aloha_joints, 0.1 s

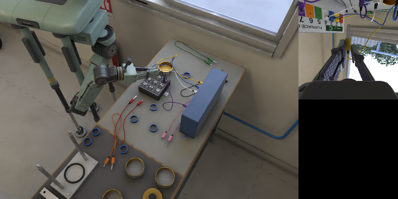R joints 105 53 -40 138 109 -69 168, 562 -154 1079, 85 51 -17, -52 85 -7, 12. Torso joints 589. Base. Camera 808 -895 1963, -20 54 -82, 95 31 -3
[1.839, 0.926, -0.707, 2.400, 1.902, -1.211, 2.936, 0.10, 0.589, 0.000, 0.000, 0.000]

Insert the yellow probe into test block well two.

[1.905, 0.758, -0.811, 2.445, 1.845, -1.238, 2.881, 0.00, 0.590, 0.000, 0.000, 0.000]
